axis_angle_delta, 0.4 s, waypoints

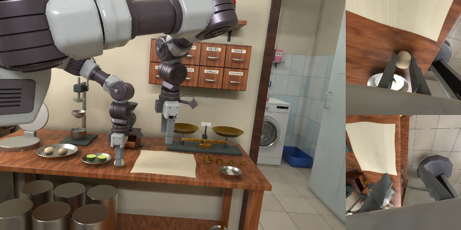R 544 -32 186, 12 16 -98, -48 -85 -20, 74. L 506 197 8, 0 0 -100, -71 -70 1, 30. Camera -44 -641 438, 69 69 -20, 71 -70 8

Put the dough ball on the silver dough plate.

right position: 5.9 -0.3 -5.3; rotation: 0.35 -0.13 -0.93 7.7; gripper: 6.6
left position: -0.3 0.9 4.6; rotation: 0.03 -0.06 1.00 3.0; gripper: 3.0
